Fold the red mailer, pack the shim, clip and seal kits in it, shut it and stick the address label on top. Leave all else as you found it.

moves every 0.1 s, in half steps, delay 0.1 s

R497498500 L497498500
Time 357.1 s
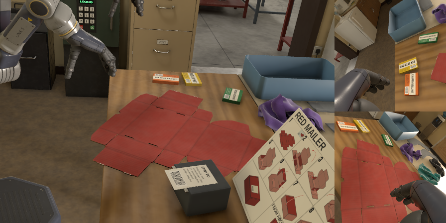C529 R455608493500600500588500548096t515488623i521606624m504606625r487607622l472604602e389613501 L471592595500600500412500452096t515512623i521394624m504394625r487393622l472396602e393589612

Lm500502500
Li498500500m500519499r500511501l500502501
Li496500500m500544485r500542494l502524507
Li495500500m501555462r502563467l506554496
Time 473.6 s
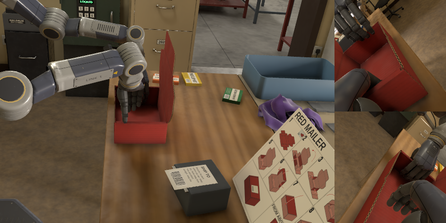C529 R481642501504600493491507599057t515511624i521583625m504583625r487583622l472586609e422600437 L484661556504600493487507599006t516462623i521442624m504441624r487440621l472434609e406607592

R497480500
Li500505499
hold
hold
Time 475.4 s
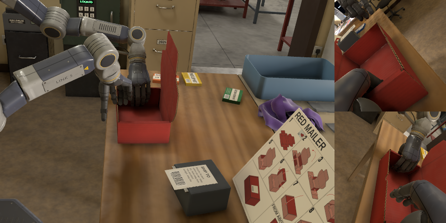C529 R470635491503600495524504597096t515488623i521604625m504605625r487605622l472601604e408608424 L484662556505600492487508599011t517464624i521439625m504439625r487438621l472431609e406606591

R457492461501538501500l500502499e444526480 L497488500t499522500i500480500m500485500r500484500l500482500
R457490461501536501500 L497480500t499527500i500475500m500481501r500478501l500480499
R458490460503536500500 L497470500t499527500i500473500m500478501r500473500l501480496
R460490461503536500500 L497456500t500526499i500475499m500474500r500476500l501486494
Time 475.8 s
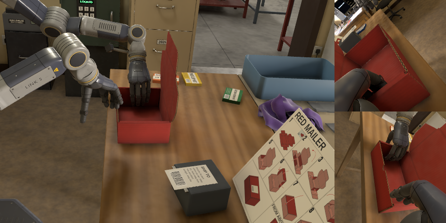C529 R461633482501600496550503586096t515488623i521603625m504606625r487607622l472604602e394615420 L485659556505600492487508599049t516485624i521419625m504422625r487421622l472412609e406606592

R458492463501536501500 L497444500t500518499m500479500r500484499l500491496
R457492461501538501500 L497434500t500510499r500491499l499493497
R457490461501538501500 L497428500r500495500l499494497e509478517
R457490461501536501500 L497426500500498500500t500501500
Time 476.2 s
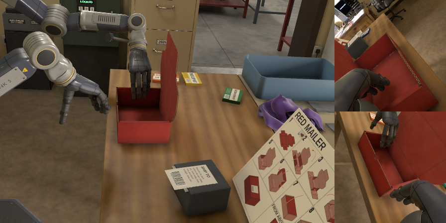C529 R452631474500600499573501569096t515488623i521603625m504606625r487607622l472605602e380622422 L485648556505600492487508599096t515511623i521394624m504395626r487396622l473399604e407604594

R461492463501534501500 L490430502499496501500
R474494478500522500500 L472444512499484501500
L452464518500472503500
L443482523502466504500
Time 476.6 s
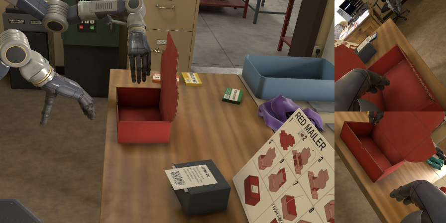C529 R445629467500600500587500549096t515488623i521603625m504606625r487607622l472605602e370627427 L482633557505600492481509598096t515512623i521395624m504394626r487393622l472395602e405603599

L443492523502464504500
L444496521502464504500
R499500499 L444496521503466503500
L441498521503466503500e438536504
